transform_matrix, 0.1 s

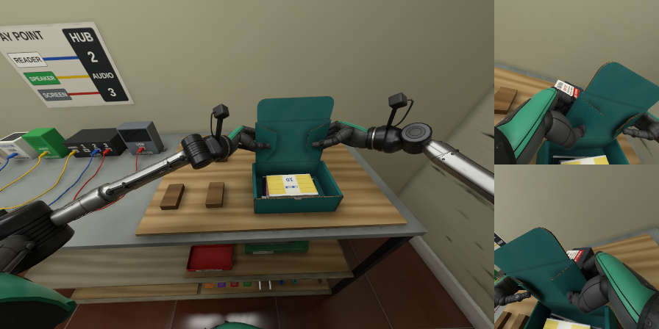R 625 -71 985, -15 89 -43, 99 16 -2, 10, tips 15 26 124, 19 51 124, 1 51 125, -12 51 120, -28 52 109. L 585 75 984, 32 -85 -42, -94 -35 -1, 10, tips 16 -29 123, 26 -54 124, 5 -54 126, -12 -56 120, -27 -56 108. Base. Head 13 32. Camera 157 21 1272, 73 20 -66, 23 -97 -4
right matrix: -0.053 0.987 -0.152 0.625 0.424 0.160 0.891 -0.071 0.904 -0.017 -0.427 0.985; gripper: 0.010; thumb: 0.015 0.026 0.124; index: 0.019 0.051 0.124; middle: 0.001 0.051 0.125; ring: -0.012 0.051 0.120; little: -0.028 0.052 0.109
left matrix: 0.141 -0.936 0.324 0.585 -0.393 -0.353 -0.849 0.075 0.909 -0.008 -0.417 0.984; gripper: 0.010; thumb: 0.016 -0.029 0.123; index: 0.026 -0.054 0.124; middle: 0.005 -0.054 0.126; ring: -0.012 -0.056 0.120; little: -0.027 -0.056 0.108
base: 0.000 0.000 0.000
head: 0.235 0.562

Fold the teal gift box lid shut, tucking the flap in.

right matrix: -0.047 0.989 -0.140 0.627 0.424 0.146 0.894 -0.079 0.904 -0.018 -0.427 0.985; gripper: 0.029; thumb: 0.015 0.018 0.124; index: 0.019 0.067 0.125; middle: 0.002 0.066 0.125; ring: -0.012 0.065 0.121; little: -0.029 0.067 0.109
left matrix: 0.143 -0.934 0.328 0.583 -0.393 -0.358 -0.847 0.082 0.909 -0.008 -0.418 0.985; gripper: 0.032; thumb: 0.015 -0.018 0.123; index: 0.025 -0.070 0.124; middle: 0.005 -0.071 0.125; ring: -0.012 -0.069 0.121; little: -0.028 -0.068 0.109
